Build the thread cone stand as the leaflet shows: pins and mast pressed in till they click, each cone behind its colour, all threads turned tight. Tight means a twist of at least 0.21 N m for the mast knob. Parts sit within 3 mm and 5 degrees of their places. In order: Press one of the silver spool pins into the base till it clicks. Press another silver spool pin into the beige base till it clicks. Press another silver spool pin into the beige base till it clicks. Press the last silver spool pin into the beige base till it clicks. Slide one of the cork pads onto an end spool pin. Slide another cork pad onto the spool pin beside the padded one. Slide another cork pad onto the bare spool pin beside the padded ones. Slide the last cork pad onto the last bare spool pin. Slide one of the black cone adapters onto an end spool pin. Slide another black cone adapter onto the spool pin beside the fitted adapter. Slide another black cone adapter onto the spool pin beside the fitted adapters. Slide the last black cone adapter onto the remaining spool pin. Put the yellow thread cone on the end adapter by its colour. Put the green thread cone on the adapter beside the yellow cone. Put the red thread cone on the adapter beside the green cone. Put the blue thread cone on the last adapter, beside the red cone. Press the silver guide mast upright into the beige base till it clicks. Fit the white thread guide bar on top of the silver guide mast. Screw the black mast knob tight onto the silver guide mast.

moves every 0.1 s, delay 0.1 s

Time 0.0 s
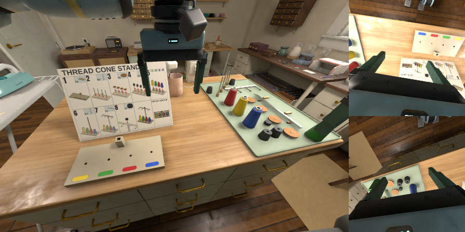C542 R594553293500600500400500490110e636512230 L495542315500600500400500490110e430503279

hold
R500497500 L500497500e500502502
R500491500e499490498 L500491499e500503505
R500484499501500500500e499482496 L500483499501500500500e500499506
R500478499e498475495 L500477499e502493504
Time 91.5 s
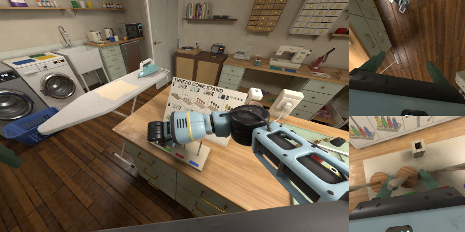C542 R494637348525587543586500449068e552566309 L392570273500600500414500448110e352546216

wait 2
R500495500
R501488500500500500508
R501475500
R501463500e504477504
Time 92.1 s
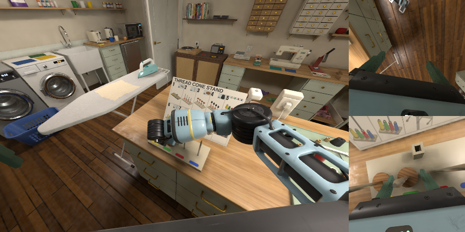C542 R495634347525587542586500449075e553565310 L392570273500600500414500448110e352546216

R501453501500501500500e505471504
R504448500e508470503
R512449498500501500500
R521453497500502500500
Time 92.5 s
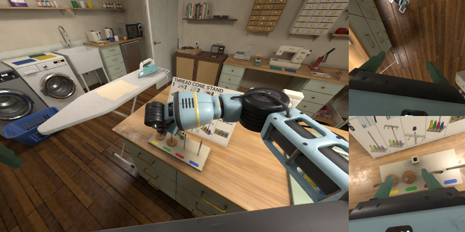C542 R496612347525587543585501448076e556553311 L392570273500600500414500448110e352546216

R534464495500504499500
R545475493500506499500
R552489492500506500500
R554498491500506500500
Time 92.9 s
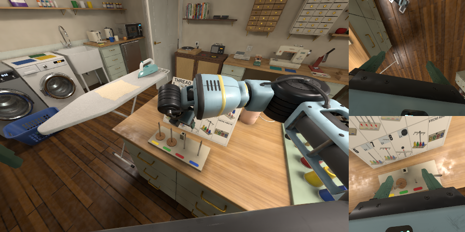C542 R512598344528587541582501443076e570544311 L392570273500600500414500448110e352546216

R554504490499507499500
R554505489499507499500e546499485
R554505489500506500500e546499482
R554504488500506500500e546501478
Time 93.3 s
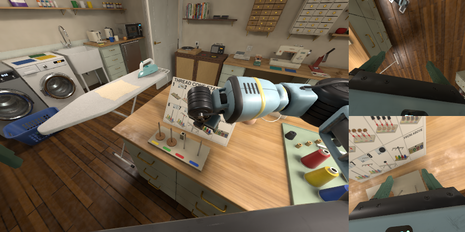C542 R536599339532587538576500435076e591544305 L392570273500600500414500448110e352546216

R554505487499507499500e544503475
R553503488500507499500e542502472
R553506486500506500500e541504468
R553505485500506500500e539504465
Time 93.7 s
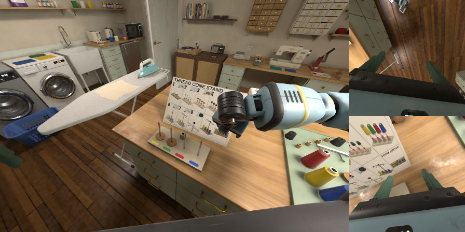C542 R560601334536587535569500428076e611545294 L392570273500600500414500448110e352546216

R552503485500506500500
R552504484499506499500
R552504483499507499500
R552505482500507500500
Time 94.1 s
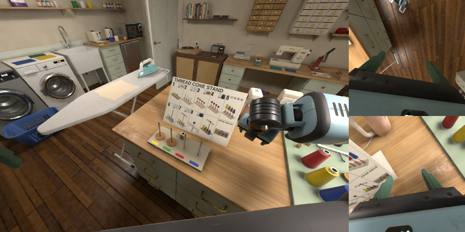C542 R583603327539587531563500422076e628547277 L392570273500600500414500448110e351546216

R551504481500506500500
R551504481500506499500
R550504480500506499500
R550504479500506500500
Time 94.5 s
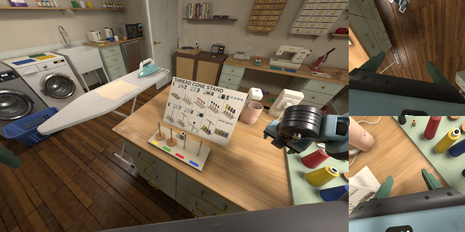C542 R606605318542587527555500416076e639550255 L392570273500600500414500448110e351546216

R550504478500506500500
R550504477500507500500
R549504476500507500500e503507454
R549504476500506499500
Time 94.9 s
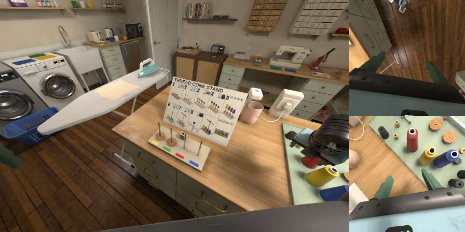C542 R628607308544587523546500411076e644552233 L392570273500600500414500448110e351546216

R549505476500506500500
R548505474499506500500
R548504474500506500500e494503465
R548504474500506500500e493505470
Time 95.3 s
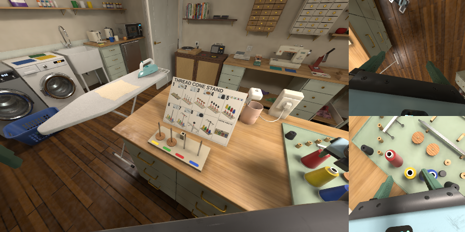C542 R650609297546587519538500408076e643554214 L392570273500600500414500448110e351546216

R547505474500506499500e493504474
R546508474500506499500e494501479
R544515474500506500500e494502482
R540524477500505500500e496503489
